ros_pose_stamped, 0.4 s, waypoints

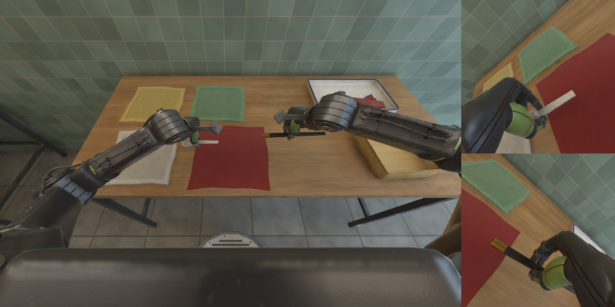R 457 -200 141, 1 -1 -100, 100 2 1, 10, tips 15 34 125, 24 59 125, 7 60 125, -10 43 56, -22 41 51. L 454 119 103, 1 -1 -100, -100 0 -1, 3, tips 15 -34 124, 16 -60 125, 7 -45 63, -10 -43 56, -22 -42 51. Base. Head 0 57. Camera 93 -1 585, 54 0 -84, 0 -100 0
right_pose: {position: {x: 0.4569, y: -0.1996, z: 0.1414}, orientation: {x: 0.701, y: 0.713, z: -0.002, w: 0.007}}
right_gripper: {position: 0.0102}
right_thumb: {thumb_x: 0.0148, thumb_y: 0.0343, thumb_z: 0.1245}
right_index: {index_x: 0.0237, index_y: 0.0591, index_z: 0.1253}
right_middle: {middle_x: 0.0065, middle_y: 0.0600, middle_z: 0.1252}
right_ring: {ring_x: -0.0099, ring_y: 0.0430, ring_z: 0.0559}
right_little: {little_x: -0.0217, little_y: 0.0415, little_z: 0.0510}
left_pose: {position: {x: 0.4543, y: 0.1186, z: 0.1026}, orientation: {x: 0.706, y: -0.708, z: 0.006, w: 0.001}}
left_gripper: {position: 0.0032}
left_thumb: {thumb_x: 0.0153, thumb_y: -0.0340, thumb_z: 0.1235}
left_index: {index_x: 0.0158, index_y: -0.0597, index_z: 0.1245}
left_middle: {middle_x: 0.0065, middle_y: -0.0447, middle_z: 0.0630}
left_ring: {ring_x: -0.0105, ring_y: -0.0431, ring_z: 0.0556}
left_little: {little_x: -0.0221, little_y: -0.0422, little_z: 0.0506}
base: {forward: 0.0000, left: 0.0000, turn_left: 0.000}
head: {pan: -0.002, tilt: 0.999}

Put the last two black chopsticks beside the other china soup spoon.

right_pose: {position: {x: 0.4569, y: -0.2001, z: 0.1414}, orientation: {x: 0.701, y: 0.713, z: -0.002, w: 0.007}}
right_gripper: {position: 0.0000}
right_thumb: {thumb_x: 0.0168, thumb_y: 0.0492, thumb_z: 0.1196}
right_index: {index_x: 0.0229, index_y: 0.0511, index_z: 0.1227}
right_middle: {middle_x: 0.0058, middle_y: 0.0537, middle_z: 0.1224}
right_ring: {ring_x: -0.0101, ring_y: 0.0433, ring_z: 0.0557}
right_little: {little_x: -0.0211, little_y: 0.0406, little_z: 0.0514}
left_pose: {position: {x: 0.4377, y: 0.0159, z: 0.0514}, orientation: {x: 0.704, y: -0.710, z: 0.006, w: 0.001}}
left_gripper: {position: 0.0000}
left_thumb: {thumb_x: 0.0169, thumb_y: -0.0452, thumb_z: 0.1194}
left_index: {index_x: 0.0176, index_y: -0.0482, index_z: 0.1206}
left_middle: {middle_x: 0.0065, middle_y: -0.0439, middle_z: 0.0636}
left_ring: {ring_x: -0.0102, ring_y: -0.0426, ring_z: 0.0560}
left_little: {little_x: -0.0217, little_y: -0.0421, little_z: 0.0504}
